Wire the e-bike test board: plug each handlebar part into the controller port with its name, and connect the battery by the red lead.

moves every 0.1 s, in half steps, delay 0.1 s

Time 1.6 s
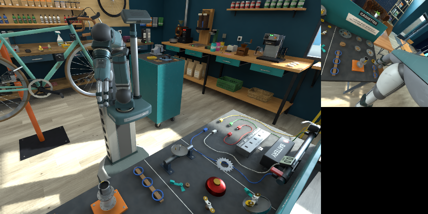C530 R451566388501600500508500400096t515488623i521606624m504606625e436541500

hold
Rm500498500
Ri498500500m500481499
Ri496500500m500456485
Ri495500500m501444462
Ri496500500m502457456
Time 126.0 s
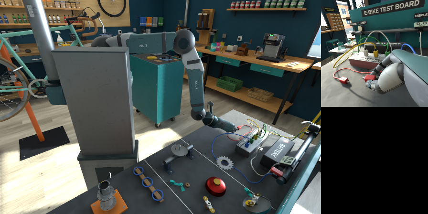C530 R601632433557568546570489430002t515536624i516561625m507544563e522518429

R505456503469482504500i502486495
R507464504469482504500t502514495
R505466503469482504500i503485495
R505468503468482505500t502515495
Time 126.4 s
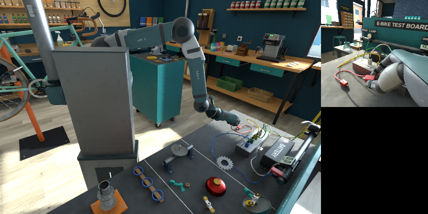C530 R602625433551577538578477441002t515535624i516561625m507545563e521511429

R505468503469480504500
R504468505470480505500t502516494i502484494
R504468505470480505500
R505468503470480505500i502483494
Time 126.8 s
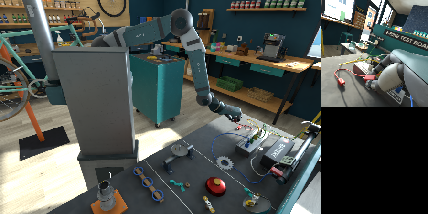C530 R603618433543587524586468461002t515536624i516561625m507545563e518502430

R505468503469480504500t502517494i502483493
R505470503470480505500i502482493
R505468503470480505500
R504470502470480505500t502518493i503482493
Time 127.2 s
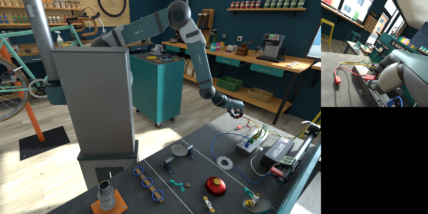C530 R604612433538592510591464481002t515536624i515561625m507545563e515496431

R504472502473482504500t502519493
R504478502478486502500i503481493
R502488501486490501500
R502494501t503520492i504480492
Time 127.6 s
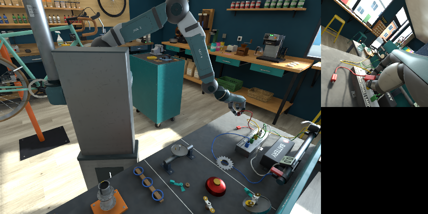C530 R604607433536593499593464497002t515536624i515561625m507545563e513493432

hold
hold
hold
hold
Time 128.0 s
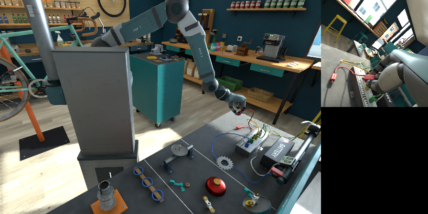C530 R604607433536593499593464497001t515536624i518561625m507545563e513493432

B501500499
B504500497
B508500493
B513500488
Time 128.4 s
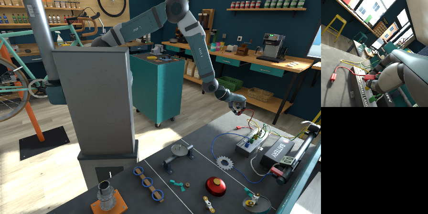C530 R604607433536593499593464497001t516536624i518561625m507545563e513493432

B517500484
B522500480
R498500499 B526499476
B530499472
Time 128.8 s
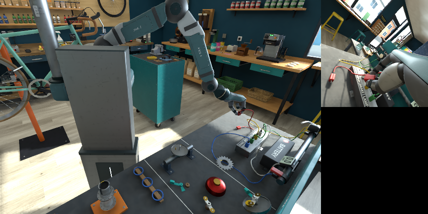C530 R604607432536593497593464491001t516536624i518561625m507545563e513493437

B534499469
B539499467
B543499462
R502500501t504519493i501479491 B546498459
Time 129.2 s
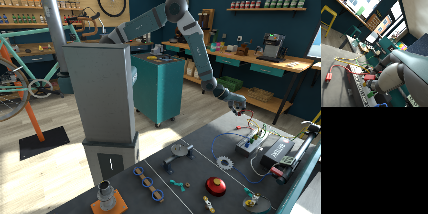C530 R604607432535593494592464484001t516536624i518561625m507545563e514493443

R501500498 B550498455
B553498453
B557497450
B560497446
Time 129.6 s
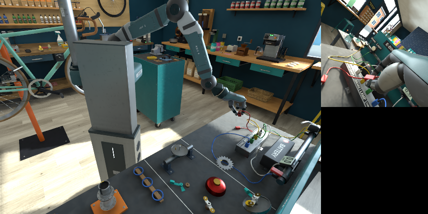C530 R604607431534593488588464470002t517536624i516560625m507545563e517493457

B563497444
R500500500500500500500 B565497443
B568496439
B570496438
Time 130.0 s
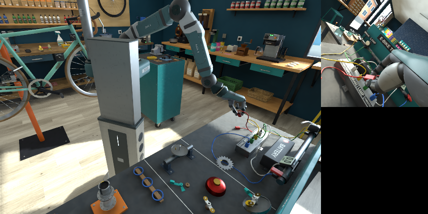C530 R604607430532593484583464458002t518536624i516560625m507545563e521493467

B572496436
Rt501520492i504480492 B574495435
B576495433
B577495433
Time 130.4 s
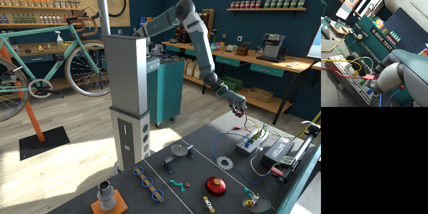C530 R603607429528593477572464441002t517536624i517561625m507545563e531493484

B578495432
B579494430
B579494430
B580494431
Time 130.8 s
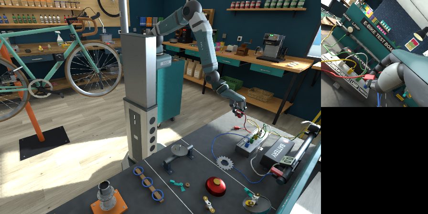C530 R602607428523593473561464429002t517536624i518561625m507545563e539493494

B580494431
B579494431
B579494431
R499500497 B579495433
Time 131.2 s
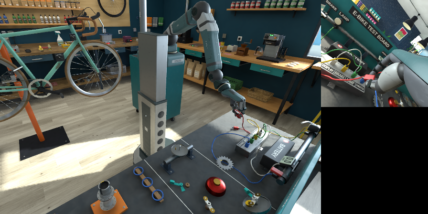C530 R601607428516593468543464417002t517536624i518561625m507545563e557493507

B578495433
B576495433
B574495434
B573495437
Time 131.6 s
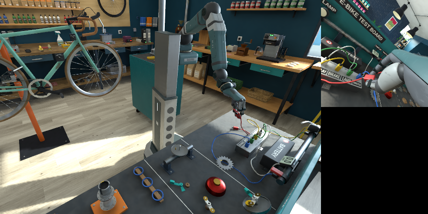C530 R601607427510593465526464410002t517536624i518561625m507545563e572493514

B571495438
B569495440
B567496444
B564496447
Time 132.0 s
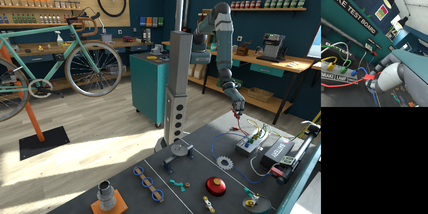C530 R600607427503593464509464407002t517536624i518561625m507545563e587493517

R500500500 B561497449
R500500500 B558497451
B555497455
B551497457
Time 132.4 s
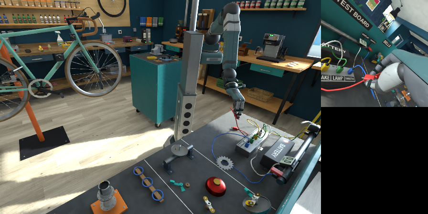C530 R599607427498593464495464407002t517536624i518561625m507545563e600493518

B548498462
B544498466
R500500500 B541499468
B537499471
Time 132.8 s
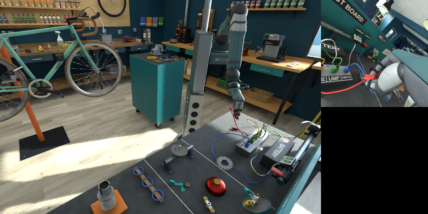C530 R598607427493593465484464408002t517536624i518561625m507545563e610493517

B533499475
B528499478
B524500483
R502500501 B519500487
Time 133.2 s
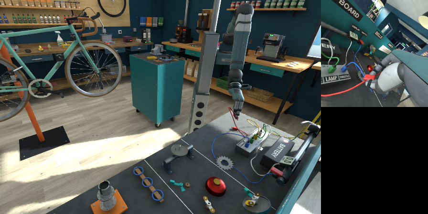C530 R598607427491593465478464409002t517536624i518561625m507545563e616493516

B515500488
B511500490
B507500494
hold
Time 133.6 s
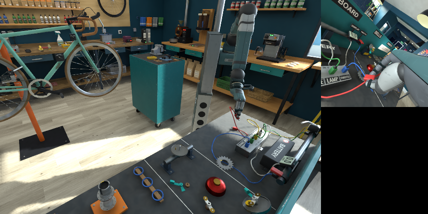C530 R600607427490593465475464410002t517536624i518561625m507545563e620493515

Rt503519493 B501500497
B501500496
B502500495
B503500495
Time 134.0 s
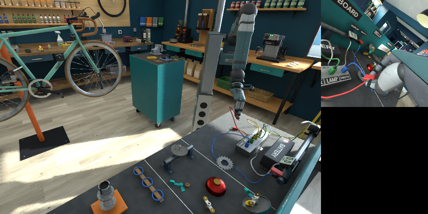C530 R600607427490593465475464410002t517536624i518561625m507545563e621493515

B504500495
B506500495
B507500495
B507500494
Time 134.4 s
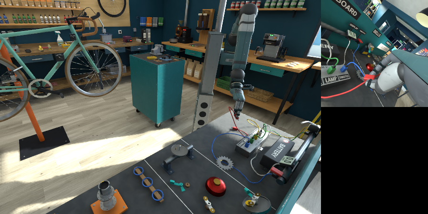C530 R599607427490593466473464411002t517536624i518561625m507545563e622493515

B507500494
B508500493
B509500492
B510500492
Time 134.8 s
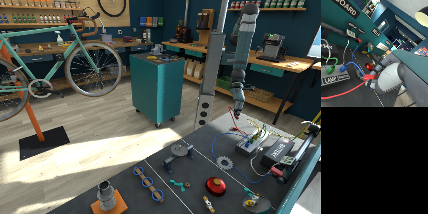C530 R599607427489593466471464411002t517536624i518561625m507545563e623493514

B511500491
B511500491
B511500491
B511500491
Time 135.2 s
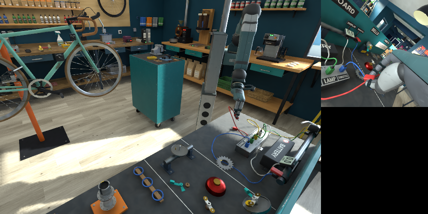C530 R599607427488593466469464412002t517536624i518561625m507545563e626493514

B511500490
B511500489
B511500490
B511500490
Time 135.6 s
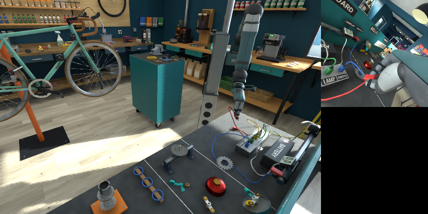C530 R599607427487593467466464413002t517536624i518561625m507545563e628493513

B511500490
B511500490
B511500491
B510500491
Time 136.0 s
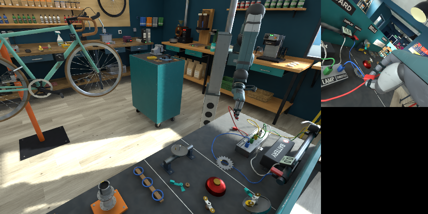C530 R599607427486593467464464414002t517536624i518561625m507545563e630493512

B509500491
B509500492
B508500493
B507500493
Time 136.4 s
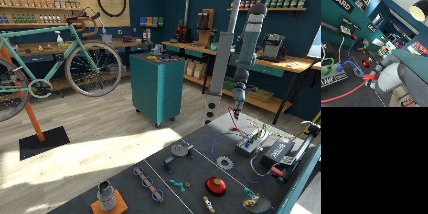C530 R599607427485593467462464415002t517536624i518561625m507545563e632493512

B506500493
B506500494
B505500496
B504500497
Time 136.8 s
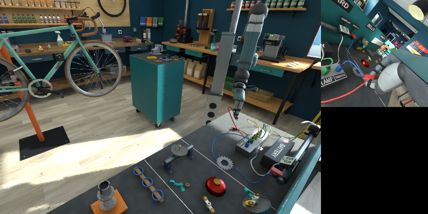C530 R599607427485593468461464415002t517536624i518561625m507545563e633493511

B503500497
hold
B501500498
hold
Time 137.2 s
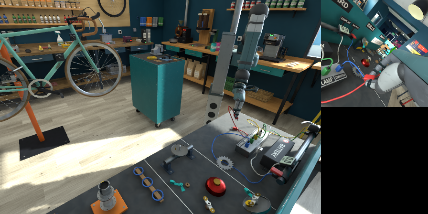C530 R598607427485593468460464416002t517536624i518561625m507545563e634493511

hold
hold
hold
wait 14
R516500504504494505500
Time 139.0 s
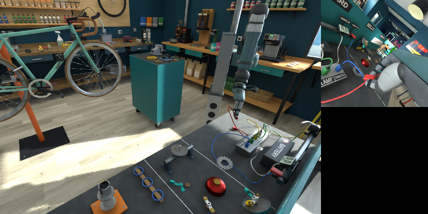C530 R598607427485593468460464416002t517536624i518561625m507545563e634493511

R534500509510486512500
R551498511514478516500
R560500514515474519500i501479491
R562500515516472520500
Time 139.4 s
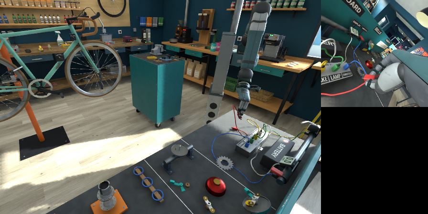C530 R605607429480594472473467409002t517536624i518561625m507545563e636490511

R562500515516472520500
R560500514515472519500
R562500515515472519500
R563500513515472519500
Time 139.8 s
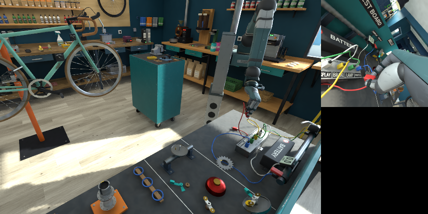C530 R619607433470593478499477403002t518535624i515560625m507545563e644486511

R561500512513472518500
R560500514512470520500
R560502516512470520500t500519493
R558506515512470520500
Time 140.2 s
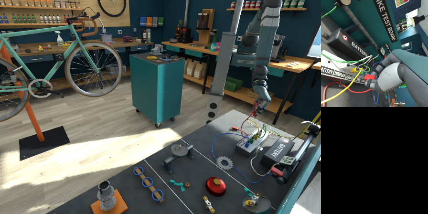C530 R631607436461590479522487403002t518535624i515560625m507545563e650483512

R555518511510472519500
R545540506508474518500
R531562501507476517500
R520574497505480516500
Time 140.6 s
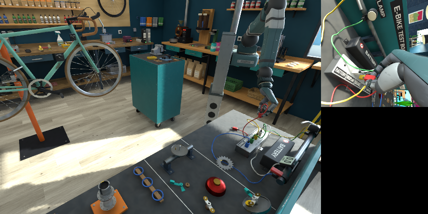C530 R639614437454585476541497409002t517535624i515560625m507545563e654487508

R513574493501484514500
R516562486501486512500
R523546478501486507500
R529526470500490504500
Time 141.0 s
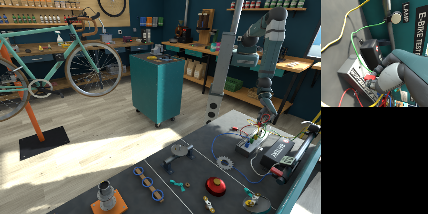C530 R642627434449581472551502414002t517535624i516560625m507545563e656498501

R529510470500492500500t500521492i504480493
R523500487500496500500
R513498505500498500500
R506498510
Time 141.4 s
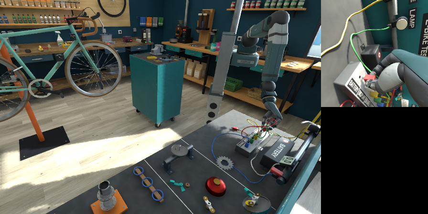C530 R646629431450581470554503416002t516536624i518561626m507545563e658501500

hold
hold
hold
R499502502494506494500
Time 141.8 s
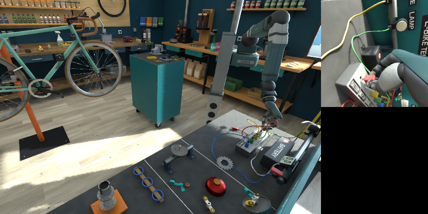C530 R647628432450581470554503416001t514536624i519561626m507545563e658500500

R500504504488510489500
R499506506482514486500
R498506504482512486500
R498508504489508492500
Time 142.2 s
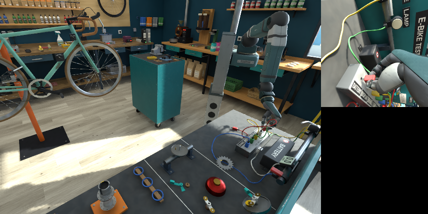C530 R647630433454582466546489412001t514536624i519561626m507545563e657503499

R499508502
R500508500
R500508500t504521492i501479491
R502508501
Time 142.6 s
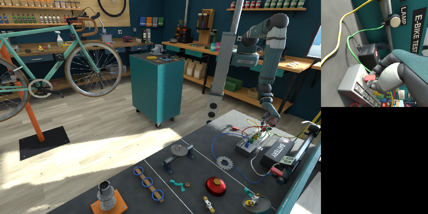C530 R647630433455582465545487412001t513537624i519561626m507545563e657504499

R503508499
R504508502
R502508505
R498508508
